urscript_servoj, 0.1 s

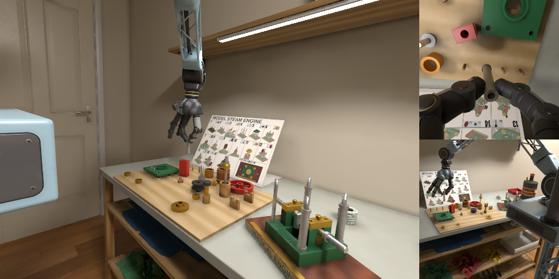R joints -9 46 24 89 -19 47 -53, 740 329 965, 1 7 -100, -1 100 7, 8, tips 0 -16 175, 30 95 176, 0 15 177, -30 108 170. Torso joints 546. Camera 132 -349 1096, 73 66 -15, 68 -74 5
servoj([-0.1501, 0.8000, 0.4203, 1.5506, -0.3256, 0.8234, -0.9177])
rq_move(241)
set_thumb([0.000, -0.016, 0.175])
set_index([0.030, 0.095, 0.176])
set_middle([0.000, 0.015, 0.177])
set_ring([-0.030, 0.108, 0.170])
set_torso([0.546])

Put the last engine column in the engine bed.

servoj([-0.0544, 0.7071, 0.4432, 1.6815, -0.3085, 0.7992, -0.9790])
rq_move(255)
set_thumb([0.000, 0.013, 0.159])
set_middle([0.000, -0.029, 0.149])
set_ring([-0.030, 0.109, 0.170])
